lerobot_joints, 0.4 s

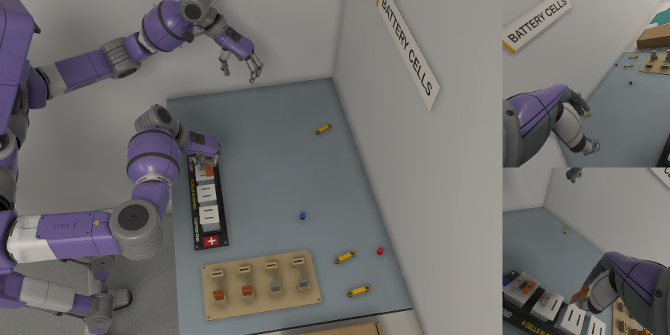R joints 116 10 -93 99 -131 88 -90, 525 79 167, 0 -3 -100, 100 0 0, 12, tips 15 27 124, 15 63 126, 7 45 63, -10 42 56. L joints 96 36 -25 76 57 -93 -8, 644 271 291, 0 0 -100, -91 42 0, 59, tips 15 -10 124, 24 -84 125, 7 -84 125, -10 -40 66. Torso joints 395. Base. Camera 573 -674 1179, 5 58 -82, 99 -14 -4
{"right_j1.pos": 116.2, "right_j2.pos": 10.0, "right_j3.pos": -93.3, "right_j4.pos": 98.6, "right_j5.pos": -130.6, "right_j6.pos": 87.8, "right_j7.pos": -89.8, "right_grip.pos": 12, "right_thumb_x.pos": 15.0, "right_thumb_y.pos": 27.3, "right_thumb_z.pos": 124.4, "right_index_x.pos": 15.1, "right_index_y.pos": 63.2, "right_index_z.pos": 125.5, "right_middle_x.pos": 6.5, "right_middle_y.pos": 44.9, "right_middle_z.pos": 62.9, "right_ring_x.pos": -10.0, "right_ring_y.pos": 42.3, "right_ring_z.pos": 55.8, "left_j1.pos": 95.9, "left_j2.pos": 35.8, "left_j3.pos": -25.5, "left_j4.pos": 75.8, "left_j5.pos": 57.1, "left_j6.pos": -92.5, "left_j7.pos": -8.1, "left_grip.pos": 61, "left_thumb_x.pos": 14.8, "left_thumb_y.pos": -10.0, "left_thumb_z.pos": 124.3, "left_index_x.pos": 23.8, "left_index_y.pos": -83.6, "left_index_z.pos": 125.4, "left_middle_x.pos": 6.5, "left_middle_y.pos": -83.5, "left_middle_z.pos": 125.4, "left_ring_x.pos": -9.8, "left_ring_y.pos": -40.4, "left_ring_z.pos": 65.7, "t1.pos": 395.0, "forward.pos": 0.0, "left.pos": 0.0, "turn_left.pos": 0.0}

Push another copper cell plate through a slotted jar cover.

{"right_j1.pos": 115.7, "right_j2.pos": 5.6, "right_j3.pos": -93.7, "right_j4.pos": 98.1, "right_j5.pos": -130.9, "right_j6.pos": 89.9, "right_j7.pos": -86.6, "right_grip.pos": 0, "right_thumb_x.pos": 16.0, "right_thumb_y.pos": 40.5, "right_thumb_z.pos": 121.2, "right_index_x.pos": 17.1, "right_index_y.pos": 49.7, "right_index_z.pos": 121.6, "right_middle_x.pos": 6.5, "right_middle_y.pos": 45.0, "right_middle_z.pos": 62.9, "right_ring_x.pos": -9.9, "right_ring_y.pos": 42.4, "right_ring_z.pos": 55.7, "left_j1.pos": 95.9, "left_j2.pos": 35.8, "left_j3.pos": -25.4, "left_j4.pos": 75.8, "left_j5.pos": 57.1, "left_j6.pos": -92.5, "left_j7.pos": -8.1, "left_grip.pos": 61, "left_thumb_x.pos": 14.8, "left_thumb_y.pos": -9.7, "left_thumb_z.pos": 124.3, "left_index_x.pos": 23.8, "left_index_y.pos": -82.9, "left_index_z.pos": 125.5, "left_middle_x.pos": 6.5, "left_middle_y.pos": -83.0, "left_middle_z.pos": 125.4, "left_ring_x.pos": -9.8, "left_ring_y.pos": -40.4, "left_ring_z.pos": 65.8, "t1.pos": 395.0, "forward.pos": 0.0, "left.pos": 0.0, "turn_left.pos": 0.0}
